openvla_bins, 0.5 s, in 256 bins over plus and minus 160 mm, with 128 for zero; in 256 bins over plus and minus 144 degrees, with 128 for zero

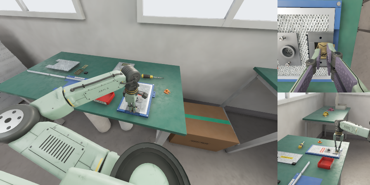R -36 90 587, 0 68 73, -24 71 -66, 12. Base. Head 13 47. Camera 530, 0 -68 -73

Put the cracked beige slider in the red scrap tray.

119 101 105 128 128 128 17 128 128 128 128 128
